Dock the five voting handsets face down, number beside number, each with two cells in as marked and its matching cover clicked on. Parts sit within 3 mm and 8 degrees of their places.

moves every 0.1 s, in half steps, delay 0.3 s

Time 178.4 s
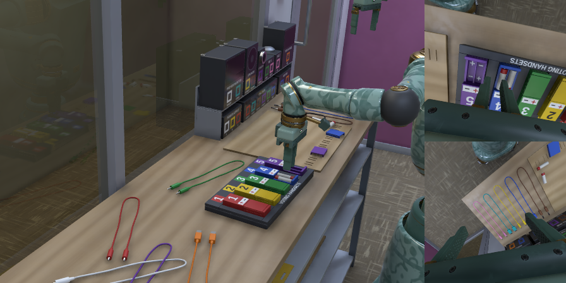C524 R642620767500600500423500436110e711575784 L561681610500600500450500413019e608616557

L568500625501506499500
L565500625e415494590
L565500625501504499500e415490607
L566498623500506500500
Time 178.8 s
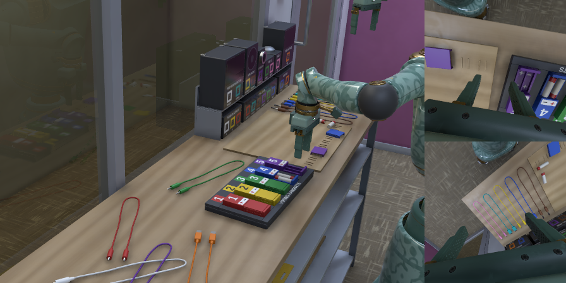C524 R642620767500600500423500436110e711575784 L576681638500600500447499415054e594615568

L570498622
L575498623501504499500
L576500619501504499500
L576502613503506500500
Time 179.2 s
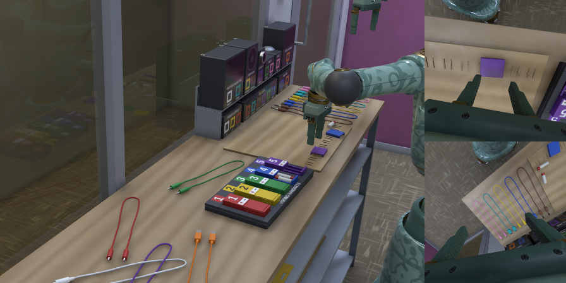C524 R642620767500600500423500436110e711575784 L588681660499600499445499417054e577613593

L570506605503506500500
L552516581
L534522554
L517516526
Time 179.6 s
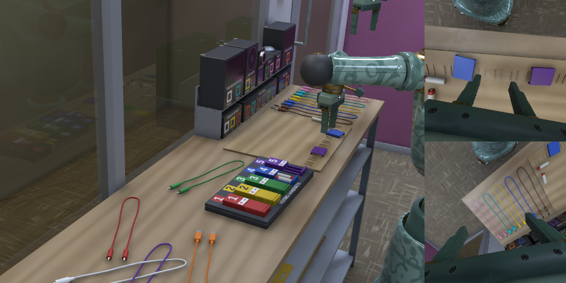C524 R642620767500600500423500436110e711575784 L604682683499600499442499419054e572612624

hold
hold
hold
L501510499
